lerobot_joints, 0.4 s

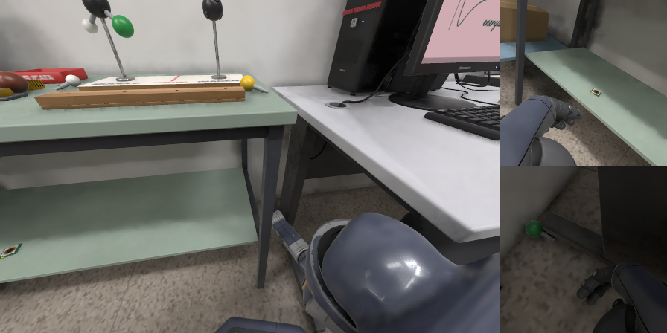R joints 74 26 -65 60 10 -43 110, 505 -474 92, 66 25 -71, -17 -87 -46, 53, tips 15 13 124, 24 81 125, 6 81 126, -10 40 66, -22 39 59. L joints 83 37 -29 113 71 -92 36, 424 379 511, 42 -67 -61, -85 -52 -1, 96, tips 15 12 123, 21 -106 124, 4 -106 125, -13 -107 122, -28 -104 102. Torso joints 7. Base. Head -39 35. Camera 100 -55 885, 63 -51 -58, -63 -78 0
{"right_j1.pos": 73.9, "right_j2.pos": 26.0, "right_j3.pos": -65.1, "right_j4.pos": 59.9, "right_j5.pos": 9.9, "right_j6.pos": -42.9, "right_j7.pos": 110.4, "right_grip.pos": 55, "right_thumb_x.pos": 14.8, "right_thumb_y.pos": 13.0, "right_thumb_z.pos": 124.0, "right_index_x.pos": 23.8, "right_index_y.pos": 80.6, "right_index_z.pos": 125.2, "right_middle_x.pos": 6.2, "right_middle_y.pos": 81.1, "right_middle_z.pos": 125.5, "right_ring_x.pos": -9.9, "right_ring_y.pos": 40.0, "right_ring_z.pos": 65.7, "right_little_x.pos": -21.6, "right_little_y.pos": 38.9, "right_little_z.pos": 59.4, "left_j1.pos": 82.8, "left_j2.pos": 36.7, "left_j3.pos": -29.3, "left_j4.pos": 112.7, "left_j5.pos": 70.7, "left_j6.pos": -91.9, "left_j7.pos": 36.3, "left_grip.pos": 100, "left_thumb_x.pos": 15.0, "left_thumb_y.pos": 12.0, "left_thumb_z.pos": 123.1, "left_index_x.pos": 21.1, "left_index_y.pos": -105.6, "left_index_z.pos": 124.2, "left_middle_x.pos": 4.0, "left_middle_y.pos": -106.2, "left_middle_z.pos": 125.3, "left_ring_x.pos": -12.6, "left_ring_y.pos": -106.9, "left_ring_z.pos": 121.5, "left_little_x.pos": -28.2, "left_little_y.pos": -104.4, "left_little_z.pos": 102.2, "t1.pos": 7.5, "forward.pos": 0.0, "left.pos": 0.0, "turn_left.pos": 0.0, "pan.pos": -39.0, "tilt.pos": 35.5}

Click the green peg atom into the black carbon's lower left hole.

{"right_j1.pos": 73.9, "right_j2.pos": 26.0, "right_j3.pos": -65.1, "right_j4.pos": 59.9, "right_j5.pos": 10.0, "right_j6.pos": -42.9, "right_j7.pos": 110.4, "right_grip.pos": 55, "right_thumb_x.pos": 14.9, "right_thumb_y.pos": 13.1, "right_thumb_z.pos": 124.0, "right_index_x.pos": 23.8, "right_index_y.pos": 80.8, "right_index_z.pos": 125.2, "right_middle_x.pos": 6.2, "right_middle_y.pos": 81.2, "right_middle_z.pos": 125.5, "right_ring_x.pos": -9.9, "right_ring_y.pos": 40.0, "right_ring_z.pos": 66.0, "right_little_x.pos": -21.1, "right_little_y.pos": 39.5, "right_little_z.pos": 58.8, "left_j1.pos": 82.9, "left_j2.pos": 36.8, "left_j3.pos": -29.2, "left_j4.pos": 112.8, "left_j5.pos": 70.7, "left_j6.pos": -91.9, "left_j7.pos": 36.4, "left_grip.pos": 100, "left_thumb_x.pos": 15.0, "left_thumb_y.pos": 11.9, "left_thumb_z.pos": 123.1, "left_index_x.pos": 21.1, "left_index_y.pos": -105.6, "left_index_z.pos": 124.2, "left_middle_x.pos": 4.0, "left_middle_y.pos": -106.2, "left_middle_z.pos": 125.3, "left_ring_x.pos": -12.6, "left_ring_y.pos": -106.9, "left_ring_z.pos": 121.5, "left_little_x.pos": -28.2, "left_little_y.pos": -104.4, "left_little_z.pos": 102.2, "t1.pos": 7.5, "forward.pos": 11.8, "left.pos": -5.9, "turn_left.pos": 0.0, "pan.pos": -38.9, "tilt.pos": 35.5}
